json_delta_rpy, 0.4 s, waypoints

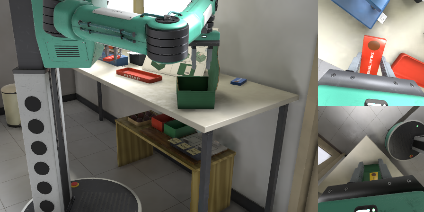R 519 -140 213, 0 0 -100, -100 -8 0, 40. L 76 640 74, 0 0 -100, 89 -46 0, 49. Base. Camera 384 -1278 483, -1 94 -35, 100 1 0

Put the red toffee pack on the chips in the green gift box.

{"right": {"position": {"x": 0.8, "y": 0.8, "z": -0.5}}, "left": {"position": {"x": 128.4, "y": -50.2, "z": 44.4}, "rotation": {"roll": 0.0, "pitch": 0.0, "yaw": 4.6}, "grip": 0.43}, "base": {"forward": 0.0, "left": -0.2, "turn_left": 0.0}}
